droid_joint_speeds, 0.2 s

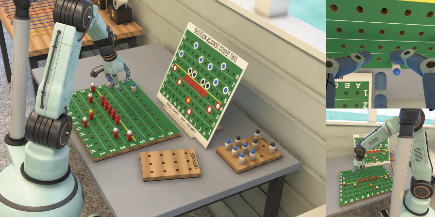R joints -47 11 114 -29 36 4, 345 323 104, 28 7 -96, 41 89 19, 29, tips 0 -23 147, 20 11 147, -20 11 146. Torso joints 162. Base. Camera -284 -1264 1092, 39 74 -55, 89 -46 1

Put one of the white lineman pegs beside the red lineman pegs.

[0.46, -0.40, 0.52, 0.13, -0.30, -0.45, 0.79, 0.000, 0.000, 0.000, 0.000, 0.000, 0.000, 0.000, 0.000, 0.000, 0.000, 0.000, 0.000, 0.00]
